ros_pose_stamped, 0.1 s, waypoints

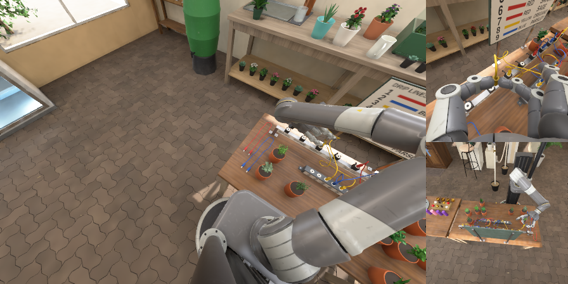R 653 8 252, 57 -61 -56, -70 -71 6, 6, tips 0 -18 159, 30 93 177, 0 12 161, -30 93 177. Base. Head 35 61. Camera -6 195 857, 40 28 -87, 57 -82 0
pose: {position: {x: 0.6526, y: 0.0084, z: 0.2521}, orientation: {x: 0.822, y: -0.323, z: 0.424, w: 0.202}}
gripper: {position: 0.0059}
thumb: {thumb_x: 0.0000, thumb_y: -0.0176, thumb_z: 0.1586}
index: {index_x: 0.0303, index_y: 0.0929, index_z: 0.1767}
middle: {middle_x: 0.0000, middle_y: 0.0116, middle_z: 0.1608}
ring: {ring_x: -0.0303, ring_y: 0.0931, ring_z: 0.1765}
base: {forward: 0.0000, left: 0.0000, turn_left: 0.000}
head: {pan: 0.612, tilt: 1.061}

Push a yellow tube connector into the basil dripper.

pose: {position: {x: 0.6570, y: 0.0279, z: 0.2353}, orientation: {x: 0.835, y: -0.305, z: 0.419, w: 0.186}}
gripper: {position: 0.0000}
thumb: {thumb_x: 0.0000, thumb_y: -0.0055, thumb_z: 0.1506}
index: {index_x: 0.0303, index_y: 0.0931, index_z: 0.1766}
middle: {middle_x: 0.0000, middle_y: -0.0064, middle_z: 0.1499}
ring: {ring_x: -0.0303, ring_y: 0.0939, ring_z: 0.1766}
